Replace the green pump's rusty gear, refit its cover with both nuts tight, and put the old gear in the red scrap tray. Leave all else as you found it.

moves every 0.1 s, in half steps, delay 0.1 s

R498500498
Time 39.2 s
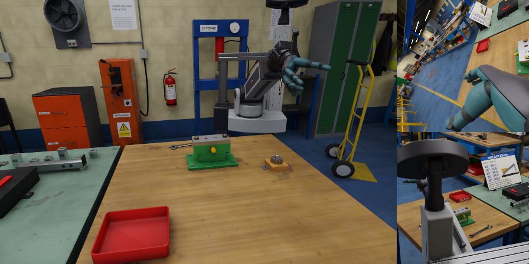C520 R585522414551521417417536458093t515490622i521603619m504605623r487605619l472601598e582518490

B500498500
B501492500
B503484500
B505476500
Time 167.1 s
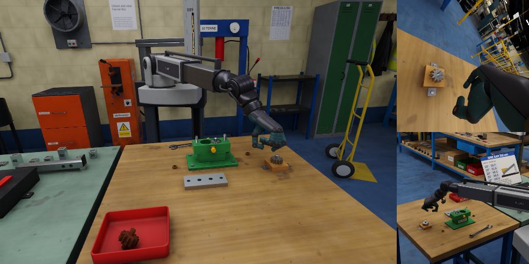C520 R560581411490598481588500452008t518529604i518566605m507536586r492531578l482532570e526530453

R542506532505498497500
R525508518505500497500
R511506507502500498500
R502504500
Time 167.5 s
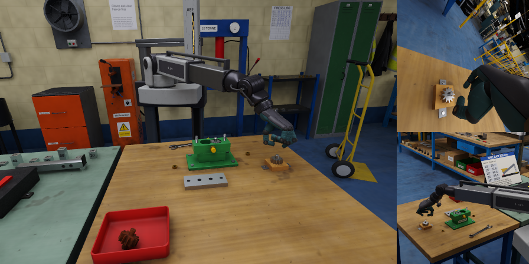C520 R568582418492598485588500452008t518529604i518566605m507536586r492531578l482532570e531531456

R498502500
R496504499
hold
R498502498
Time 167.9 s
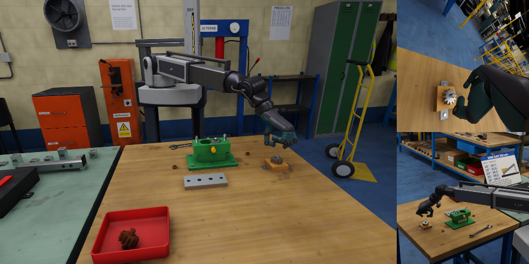C520 R568583418492598484588500453008t518529604i518566605m507536586r492531578l482532570e531532456

hold
hold
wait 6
R496508499t500503500i500497500
R496518501t500501500i500499500
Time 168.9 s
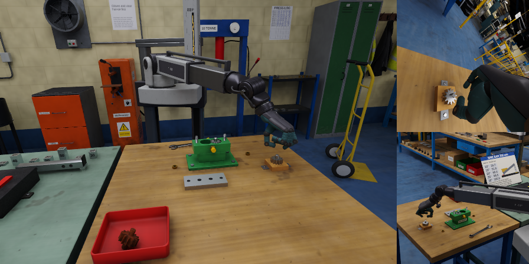C520 R568584418492598484588500453007t518529604i518566605m507536586r492531578l482532570e531532456

R494530501500498498500t500504498i501496498m500500499r500500498l501500499
R493536503t500502500i500498500m500500501r500501500l500500501
R494530501500498500500t500501500i500498500m499500500l500500501
R496522499t500503499i500496498m500499498r500499498l501500499
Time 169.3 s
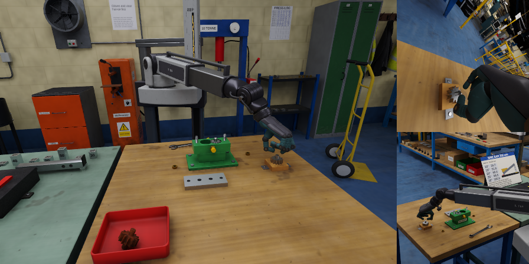C520 R568590418492599484589499454002t518532603i518563604m507536587r492531578l482532570e530538456

R498514498t500501501i500499500m500501500r500499500l501501500
R498508500t500501500i500498499m500501500
Rt500500501i500501501m500501502r500500501
Rm500500501l500500501
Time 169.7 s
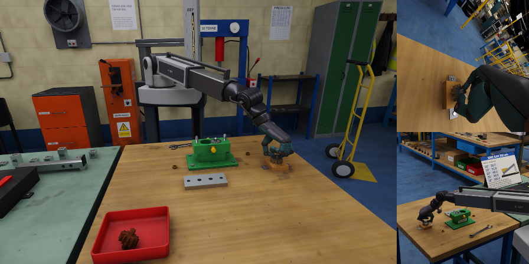C520 R568593418492598484589500454000t518534604i518561604m506537586r492531578l482533570e530540456

R498500498
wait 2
Ri499501501
Rt500502500i500499500
Rt500505500i500496500
hold
Rt500502500i500500501
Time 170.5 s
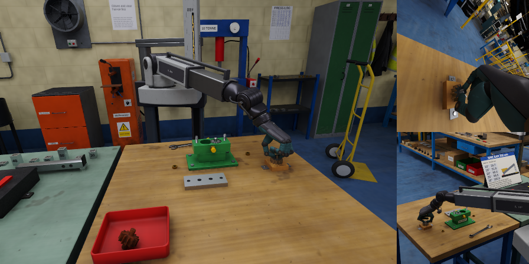C520 R568593418492598484589500454000t517536605i519560605m506536587r492531578l482532570e530540456

Rt500501498i500498499m500500499r500500498
Rt501504496i501496497m500498496r500499496l501499497
Rt501505496i501494496l502499496
Rm500498496r500499496
Rt500506497i501494497m500498496r500499496l502499496
Rm500498496r500499496l501499496
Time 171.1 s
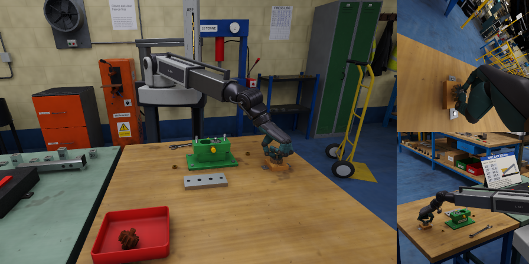C520 R568593418492598484589500454000t518537603i519559603m507534582r492530575l483531566e530540456

Rm500499496r500499496l501499496
Rm500499496r500499496l501499496
R498498500m500499496r500499496l501500497
R498494500m500499496r500499496
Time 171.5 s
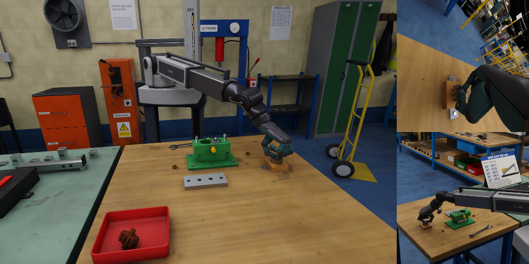C520 R568593418492598484589500454000t518537603i519559603m507533577r492529570l484530561e530540456

R498488500m500499496r500499496l500501498
R496482499
R496478499m500500497r500500497l500501498
R492472500
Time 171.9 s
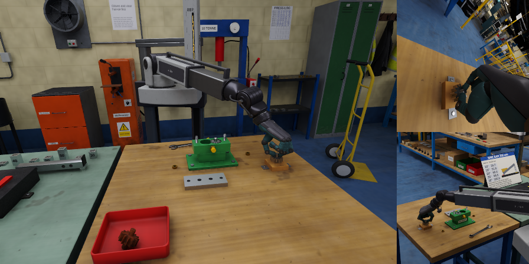C520 R567591418492598484589500454000t517537603i519559603m507532573r492528567l483531558e530537456

R472464504502502500500
R451456507500506500500t501506497m500501498r499501498
R432452511500508500500
R417452514500510500500
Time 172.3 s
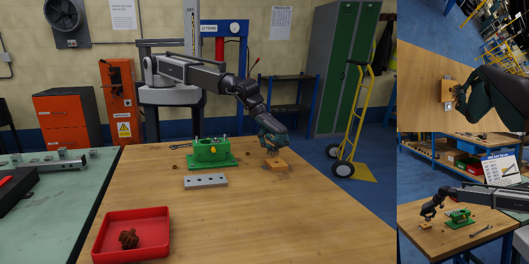C520 R560583420492598485587500452000t518537604i519559603m507532571r492528565l483531557e522530459

R407456514500510500500
R402460517502512500500
R402464517502514500500
R400468516500514500500
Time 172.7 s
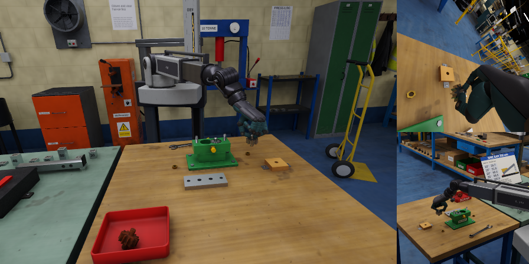C520 R541574423491599486583499444000t518537604i519559603m507533570r492529565l483531557e505522466

R400476516500512502500
R398480516502512502500
R398488518502510500500
R404496517500508500500
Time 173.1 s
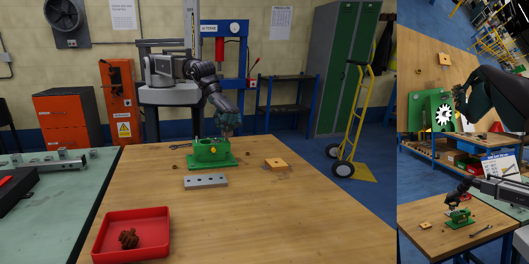C520 R519569427490599487578500437000t518537604i519559603m507533570r492529565l483531557e487519472

R428504510500506502500
R458512505502504502500
R479518501
R492520500
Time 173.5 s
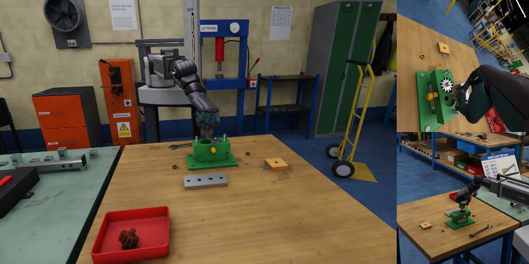C520 R506570430489599487575500434000t518537604i519559603m507533570r492529565l483531557e479521475

R496520499
R498520500
R498514498
R498508498
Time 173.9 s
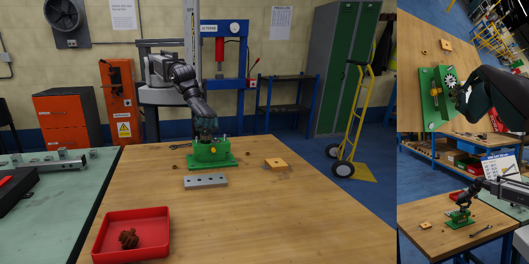C520 R505575430488599487575500434000t518537604i519559603m507533570r492529565l483531557e479524475

R498504500
R498502500
hold
hold
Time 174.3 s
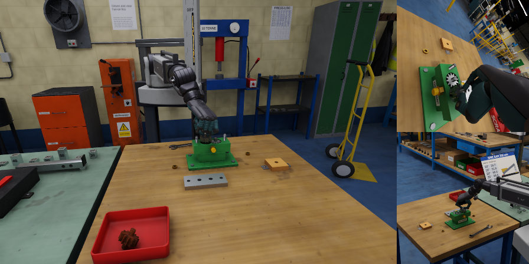C520 R505576430488599487575500434000t518537604i519559603m507533570r492529565l483531557e479525475

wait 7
R498498498506502501500
R498498498510502502500
R499498496514502503500
R498500498514502503500
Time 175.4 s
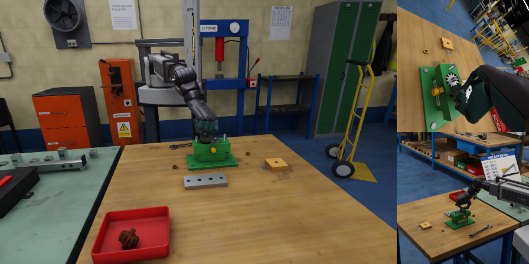C520 R506576430487599492575504434000t518537604i519559603m507533570r492529565l483531557e480524472

R498502498
R498504500
hold
R498502498
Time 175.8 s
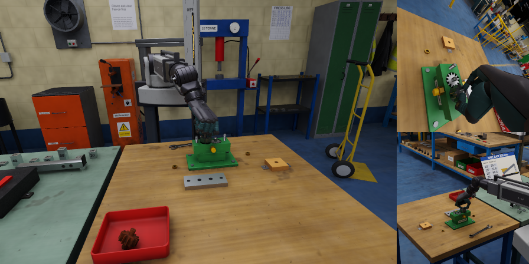C520 R506577430486599497574509433000t518537604i519559603m507533570r492529565l483531557e481524471

R499502496
R499500496
R499498496
R497498495498500500500
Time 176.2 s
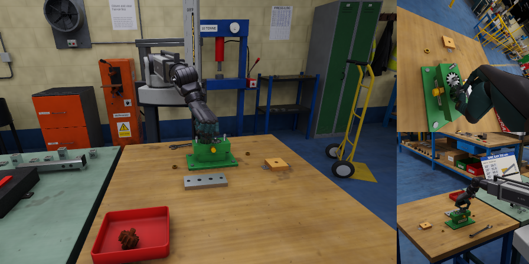C520 R506577429486599497574509433000t518537604i519559603m507533570r492529565l483531557e481524470

R496500499494500501500
R498502502490500500500
R497502503488500497500
R497502503488500497500
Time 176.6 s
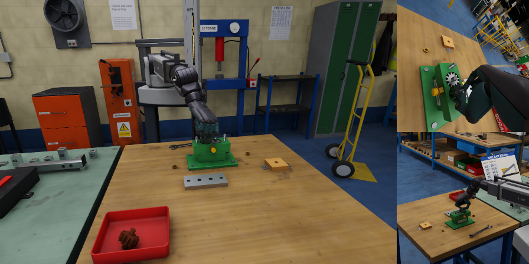C520 R506577429486599492574505433000t518537604i519559603m507533570r492529565l483531557e481525473

R497502503490500498500
R498504502494500499500
hold
R498500500
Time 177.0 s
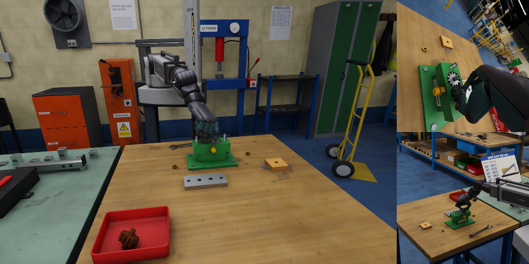C520 R506578430487598486574500433000t518537604i519559603m507533570r492529565l483531557e480527476

hold
hold
R498500500500504500500
R498504500498506500500
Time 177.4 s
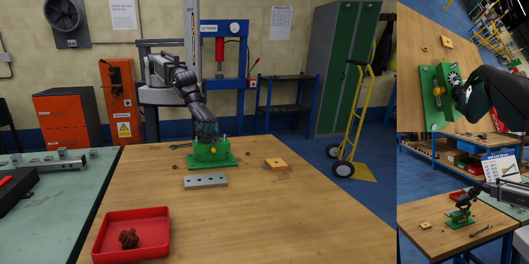C520 R506578430487598486574500433000t518537604i519559603m507533570r492529565l483531557e480527477

R498506500
R498506500
R498506500
R498506500
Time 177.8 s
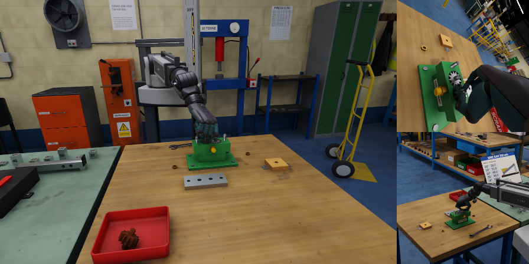C520 R506580430487598485572499431000t518537604i519559603m507533570r492529565l483531557e481528477

R498506498
R498504498
R498502500
hold
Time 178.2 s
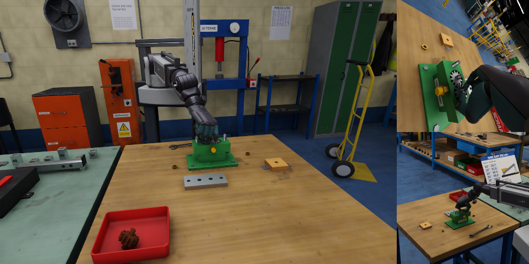C520 R506581430487598485572499431000t518537604i519559603m507533570r492529565l483531557e481529477

hold
R498500500t501504498i501496498r500500498
Rt500501499i500498499r500500499
Rt500499500i500501500r500500501
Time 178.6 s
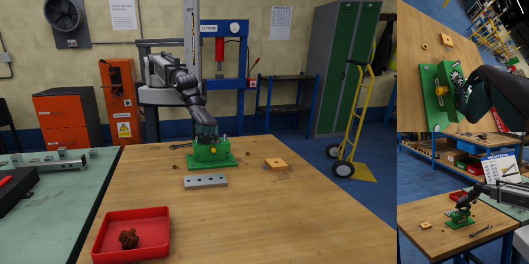C520 R506581430487598485572499431000t518537604i519559604m507533570r492528565l483531557e481529477

Rr500500501
Rt500499500r499500500
Rt500498500i500501500r500500499
Rt500496500i499502500
Rt500494500i499506501m500500504r500500503l500500503
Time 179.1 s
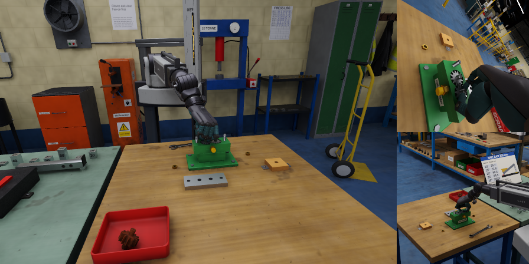C520 R506581430487598485572499431000t518535604i519561604m507533570r492528566l483531557e481529477

Rm500501506r500501505l499500505
Rm500502511r500501505l499501510
Rm500501506l500500505
R498496498m500500507r500501503l500500503
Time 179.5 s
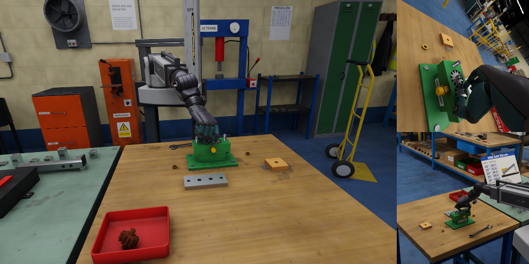C520 R506581430487598485572499431006t518529604i518566605m507534578r492529571l482531564e481529477

R498490498m499501506r499501503l500500505
R497480497502502500500l500501506
R497472497502504498500r499501503
R498472491500506498500i500499500m500501502r500501503
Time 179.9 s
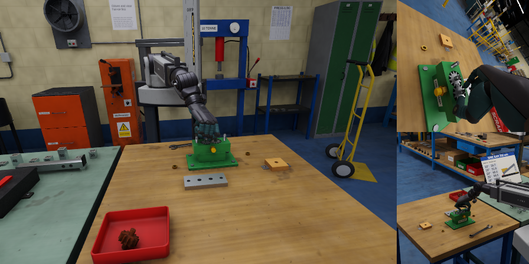C520 R506578430487598486572500430007t518529604i518567605m506535585r491530575l482531568e481526477

R498478481500508498500m500502502
R497482460503516497500
R495486441506528493500m500501501
R495500421508540492500
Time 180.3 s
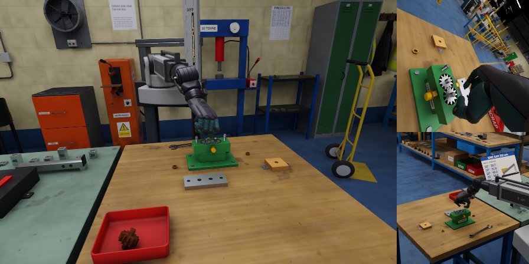C520 R505573424488599489564499424007t518529604i518567605m506536587r491531578l482532570e482523470

R494516410508548490500
R494530410505550487500
R495540415503550486500
R494544427503544488500
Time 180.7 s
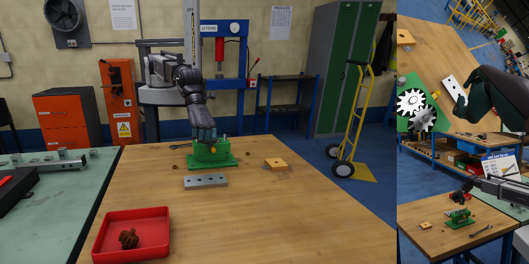C520 R505578406494600498534500406007t518529604i518566605m506536587r491531578l482532570e487527453

R494544443502532490500
R497534467499518494500
R497522485498510498500
R498514498
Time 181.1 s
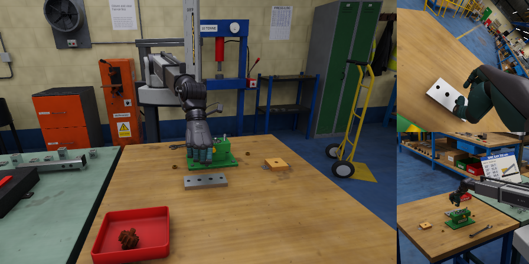C520 R505586396501600500514500401007t518529604i518566605m506536587r491531578l482532570e488534446

R498508500
R498504500
hold
hold
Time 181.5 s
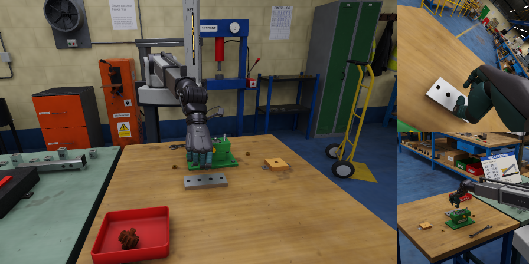C520 R505588396500600500513500401007t518529604i518566605m506536587r491531578l482532570e489535446

R498500500
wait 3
Rt500497504i499504506m500502504
Rt501489511i499515513m499513520
Rt499474517i501528514m498534532
Rt498469514i505531507m500552530
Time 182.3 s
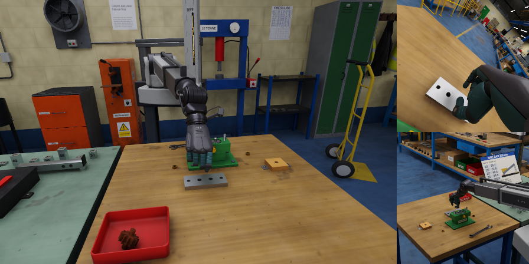C520 R505588396500600500513500401023t518522612i517577615m505543600r491531578l482532570e489535446

Rt498473507i506520501m501555516
Rt500484501i505508499m501534504
Rt500493499i503503499m501518499
Rt499498499
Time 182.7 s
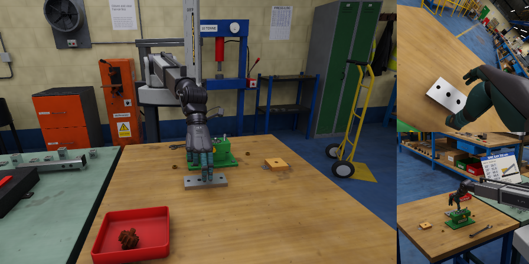C520 R505588396500600500513500401093t517491622i523602619m506601623r491531578l482532570e489535446

R498502500t498502500i501500500m501498500
R498508500t499505500i500496502m500492500
R498516500t499508500i500493502m500489500
R498528500t500510500i500491503m500495500
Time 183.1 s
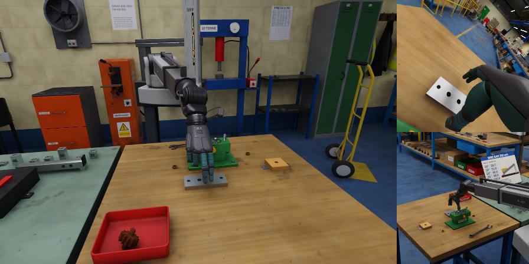C520 R505589396500600500513500401091t515494622i524601620m506598623r491531578l482532570e489537446

R498536500t500505500i500493502m500495500
R498530500t500505500i500495501
R498522500i500495501m500498500r500500499
R498516500t500508501i499494501m500496500r500499497l501500498
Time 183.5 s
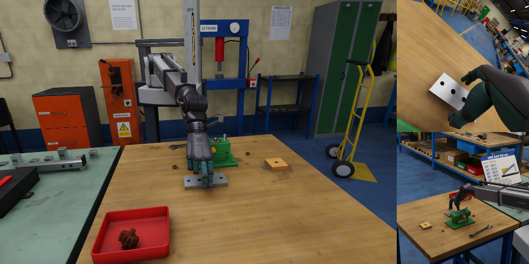C520 R505595396500600500513500401075t515502622i524592622m506592623r491531578l482532570e489542446

R498508500t500501500i499500500m500499500r499500500l500501501
R498504500i500502500r500500501
hold
Rl501500501
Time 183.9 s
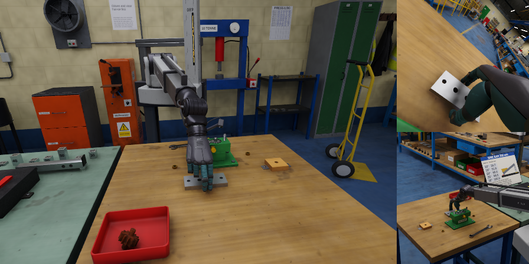C520 R505597396500600500513500401072t515504622i523591623m506591623r491531578l481532570e489543446

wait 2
Rt500503500i500497500m500496500
Rt500505500i500495500m500495500
Ri500494500m500495500r500500499
Rt500504500i500493500m500495500
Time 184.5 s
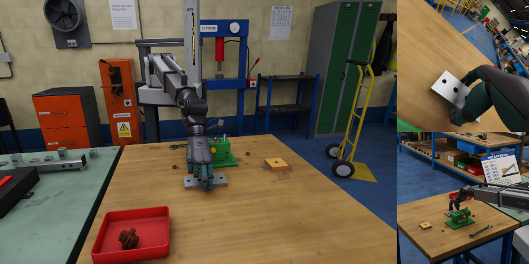C520 R505597396500600500513500401064t515507622i524586623m506586623r492531579l482532571e489543446

Ri500492500m500495500
Rt500502500i500492500m500495500
Rt500503500i500498500m500495500
Rt500499500m500495500
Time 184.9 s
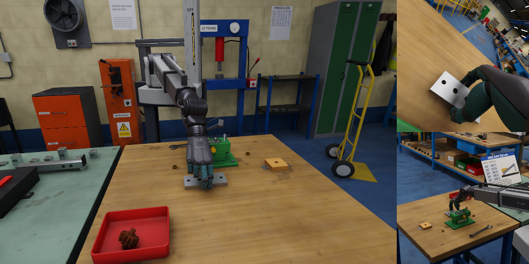C520 R505597396500600500513500401056t515510622i524580623m506580623r492531578l482532571e489543446

Rt500501500i500499500m500499500
Rt500512499i499492500m500495499r500499498l500500499
Rt501525496i499487499m500489497r500499496l501499496
Rt502532492i499483498m500484496l502499496
Rr500499496l502499496
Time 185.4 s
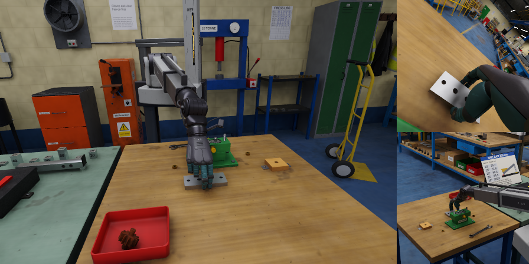C520 R505597396500600500513500401053t515512622i524579623m506579623r492531576l482531567e489543446

Rt502532492i498481498m499483496r500499496l502500496
Rt502531492r500499496l501499496
Rr500499496l501499496
Rr500499496l501499496
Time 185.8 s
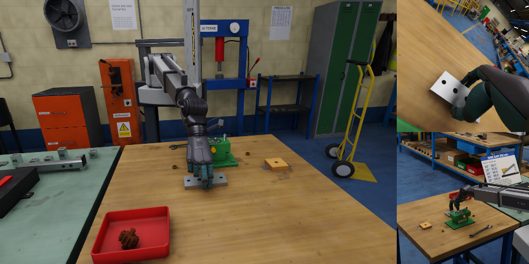C520 R505597396500600500513500401052t515512623i524579623m506580623r492529572l484530562e489543446

Rr500499496
Rr500499496l500500498
R498502498r500499496
hold
Rr500500497l500501499
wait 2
R498496500r500501498
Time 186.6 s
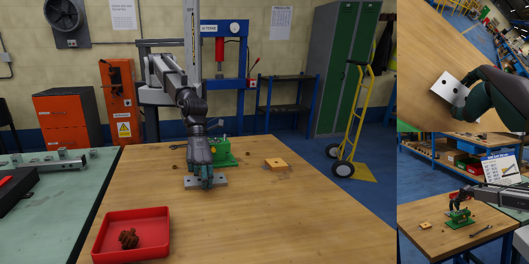C520 R505597395500600500513500401052t515512623i524579623m506579623r492528566l483531557e489543446

R498488500
R498472500
R499454506
R501432521
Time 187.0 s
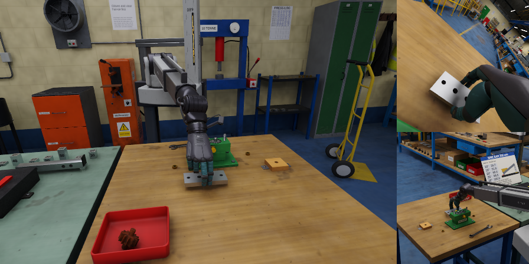C520 R505592396500600500513500401052t515512623i524579623m506579623r492529565l483531557e489539447

R506420538
R508422557
R510430572500498500500
R514438585
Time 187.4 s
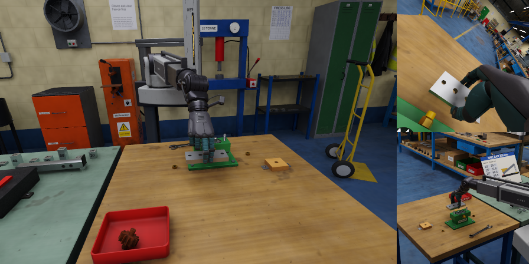C520 R507576408500600500514500401052t515512623i524579623m506579623r492529565l483531557e490525459

R515448589
R515460587
R512474574502498500500
R509488553
